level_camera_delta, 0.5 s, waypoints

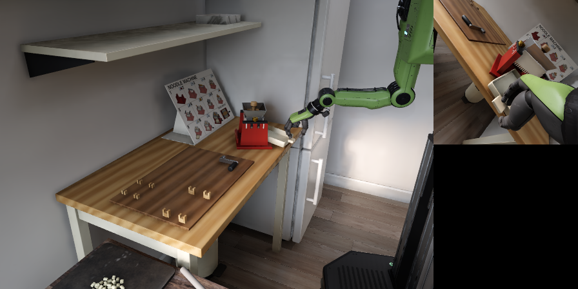R 362 602 1430, 0 99 17, -98 -3 19, 30, tips 12 25 124, 23 70 126, 7 71 125, -10 40 66. Base. Camera 1467, 0 41 91, 100 0 0

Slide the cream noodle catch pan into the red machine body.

R457503508500500500503t503497501i500500500m500499500r500500500 B500500500
